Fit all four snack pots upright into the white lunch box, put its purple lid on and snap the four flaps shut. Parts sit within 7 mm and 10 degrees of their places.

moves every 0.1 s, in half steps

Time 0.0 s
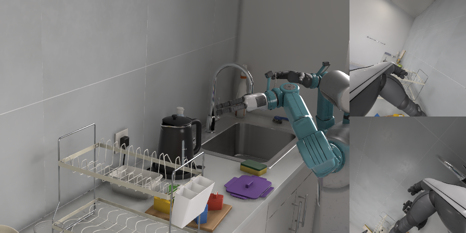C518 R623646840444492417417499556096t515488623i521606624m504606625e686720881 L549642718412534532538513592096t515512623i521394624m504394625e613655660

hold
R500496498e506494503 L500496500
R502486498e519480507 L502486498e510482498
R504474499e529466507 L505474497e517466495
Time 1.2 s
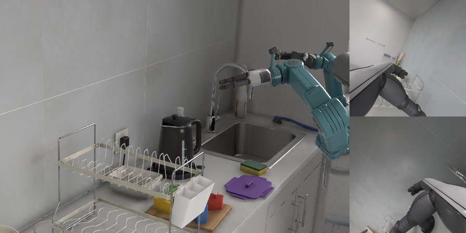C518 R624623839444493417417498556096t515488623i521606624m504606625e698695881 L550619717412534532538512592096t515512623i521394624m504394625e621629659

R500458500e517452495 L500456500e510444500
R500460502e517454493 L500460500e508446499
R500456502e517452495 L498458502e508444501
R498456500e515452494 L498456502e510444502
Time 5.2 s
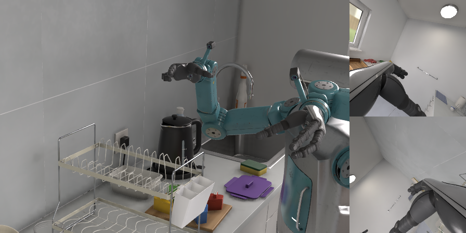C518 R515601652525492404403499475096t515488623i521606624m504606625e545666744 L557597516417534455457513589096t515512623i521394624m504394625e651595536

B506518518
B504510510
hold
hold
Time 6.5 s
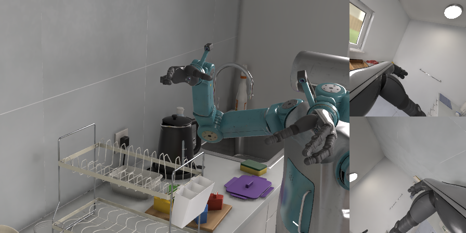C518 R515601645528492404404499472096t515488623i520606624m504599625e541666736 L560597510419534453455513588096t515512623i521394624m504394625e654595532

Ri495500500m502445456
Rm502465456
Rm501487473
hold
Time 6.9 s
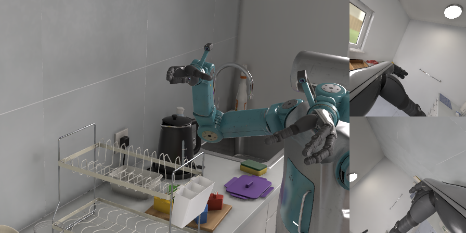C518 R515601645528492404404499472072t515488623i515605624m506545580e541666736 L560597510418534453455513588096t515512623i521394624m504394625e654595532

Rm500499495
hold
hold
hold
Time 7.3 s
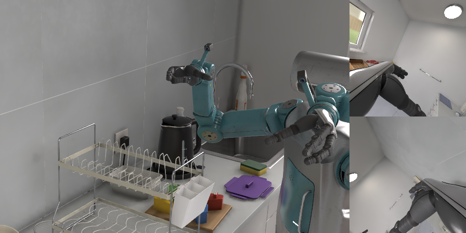C518 R515601645528492404404499472072t515488623i515605624m506544575e541666736 L560597510418534453455513588096t515512623i521394624m504394625e654595532

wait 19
R500502502502502500500i500498501
R498506512509514497500t500506502i500489502
R497512520515526492500t500511501i500483501
R498514526518532491500t500511501
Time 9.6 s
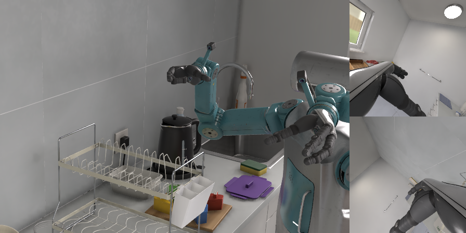C518 R514602647518497402402502482061t515493624i515594626m506544575e542664739 L560597510418534453455513588096t515512623i521394624m504394625e654595532

R498516526518532489500t500511500i500490500
R496516524518532487500t500511500i500489500
R496516524517532484500t500512500i500487500
R496516524515532484500t500511500i500488500
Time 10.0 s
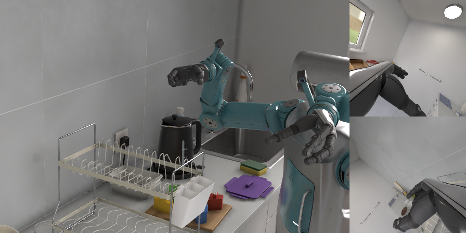C518 R512606653495509401401513507040t515507625i515580625m506544575e543656744 L560597510418534453455513588096t515512623i521394624m504394625e654595532

R498516524515532482500t500510500i500488500
R499516522513532482500t500510500i500489500
R499516522511532481500t500509500i500495500
R499520522509532479500t500510500i500496500
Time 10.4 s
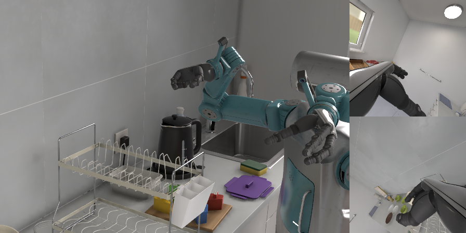C518 R511610658473520406408524531021t515519625i515567625m506544575e542648744 L560597510419534453454513588096t515512623i521394624m504394625e654595532

R501522522509532479500t500501499i500497499
R505524521509532481500t500509498i501487497m500500498e497456495
R507524521507532481500t500504500i500499500m500500499e505446505
R509526522505534481500t500503501e509440505
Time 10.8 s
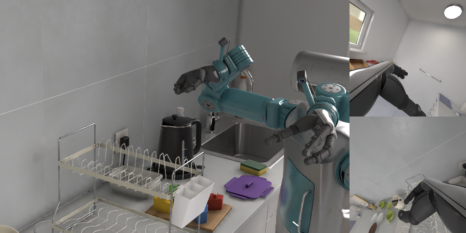C518 R511616663455530416423534553010t515527624i516559624m506544573e541639743 L560597510419534453454513588096t515512623i521394624m504394625e654595532

R511530522505534481500t500499500i499504501m500500501e508444499
R513532520505532481500t501510497i501491497m500500499e507448497
R513534520505532479500t500502500i500502500m500500501e509450495
R515536521505534479500e507452495
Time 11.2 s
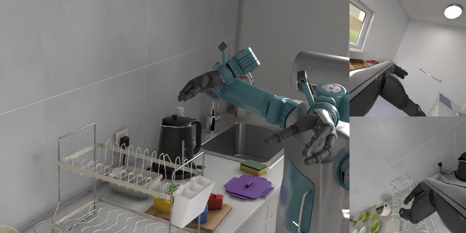C518 R513623668441541430444542571004t516532623i516559624m506544573e543628744 L560597510419534453454513588096t515512623i521394624m504394625e654596532

R517536521503534480500i499507502m500500501e511450494
R521538520503532480500e517446497
R525542520503532478500t500499500e519446497
R525544520503534478500e517448493
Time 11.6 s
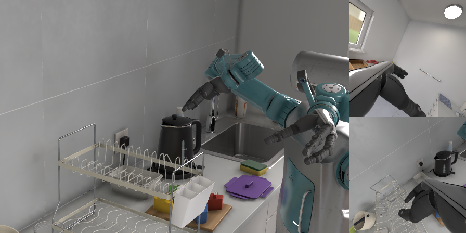C518 R517632673433551447469547583011t515529624i515565625m506544575e546617743 L560596510418534453454513588096t515512623i521394624m504394625e654595532

R525546520503534478500e512460490
R527546520501532478500e508470487
R529546519501532478500e508470487
R531548519501532478500e510470489
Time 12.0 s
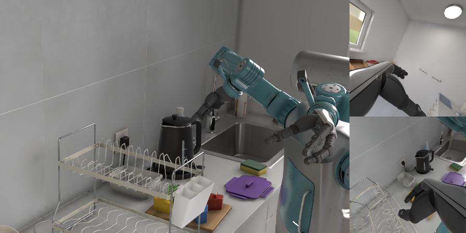C518 R522641678431561462495548588012t515528624i515565626m506544575e549609740 L560597510418534453454513588096t515512623i521394624m504394625e654595532

R531550519501532478500e511472492
R531552519499532478500e513474494
R531552521497532477500e513478494
R531550521497532477500e515476496
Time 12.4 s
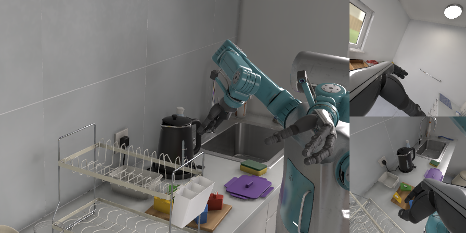C518 R530654684435573480527546585012t515528624i515565626m506544575e551604739 L560597510419534453455513588096t515512623i521394624m504394625e654595532

R529550521497534479500e511480496
R527552520497534481500e501498496
R525552522499534484500e492512501
R523550522499536484500e488520502
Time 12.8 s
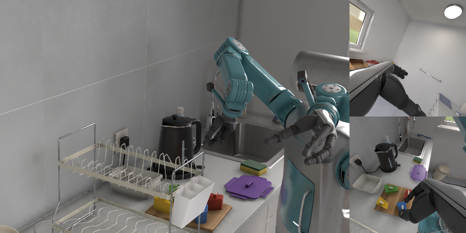C518 R536665689442581495553542574012t515528624i515565626m506544575e552603738 L560597510419534453455513588096t515512623i521394624m504394625e654595532

R523550522499536484500e487524506
R521548521500536486500e487526508
R519548523500536486500e489526508
R515546523502536488500
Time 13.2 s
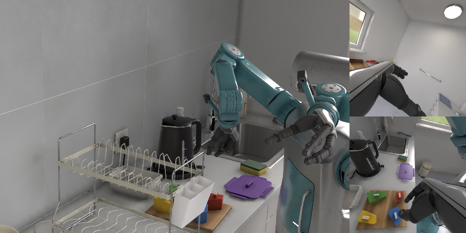C518 R541676694452587509575535556012t515528624i515565626m506544575e549608739 L560597510418534453455513588096t515512623i521394624m504394625e654595532

R513546522504536488500
R511544522506536489500e486538512
R507542521508536487500
R505542521510536487500
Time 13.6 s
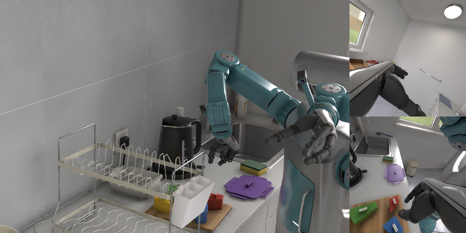C518 R544685699464590525590526535012t515528624i515565626m506544575e546615741 L560597510419534453455513588096t515512623i521394624m504394625e654595532

R501540520510536489500
R499536520510534487500
R499536520512534486500
R499536522512534486500
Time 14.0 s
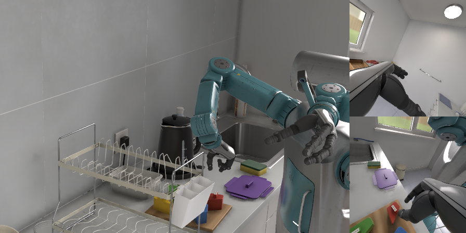C518 R545693704479590538598517515012t515528624i515565626m506544575e544621742 L560597510418534453455513588096t515512623i521394624m504394625e654595532

R499536522510534487500
R499536522510532485500
R497540522510532485500
R497552518508528487500e495544507
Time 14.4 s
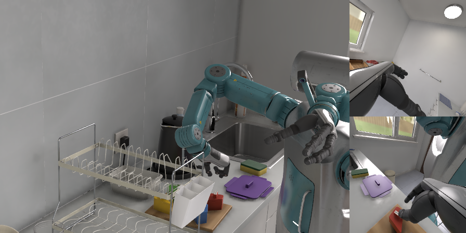C518 R545702709502587549599504488012t515528624i515565626m506544575e543628743 L560597510418534453455513588096t515512623i521394624m504394625e654595532

R498558514505522491500e495550507
R498538510503512494500
R499514504
hold
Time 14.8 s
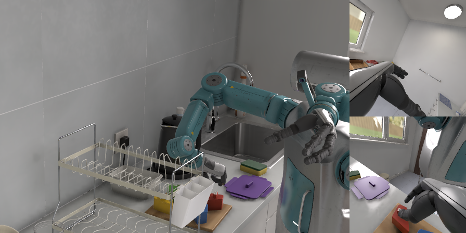C518 R545710712512585550597500477012t515528624i515565626m506544575e542635743 L560597510418534453455513588096t515512623i521394624m504394625e654595532

hold
hold
R506520503498502502500
R512540504498504502500e503528509
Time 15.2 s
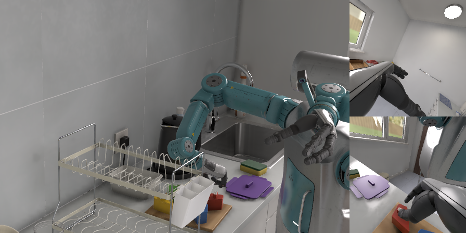C518 R546713712512586550597500476012t515528624i515565626m506544575e542636744 L560597510418534453455513588096t515512623i521394624m504394625e654595532

R508548503e501540506
R502540502
R500524500
hold
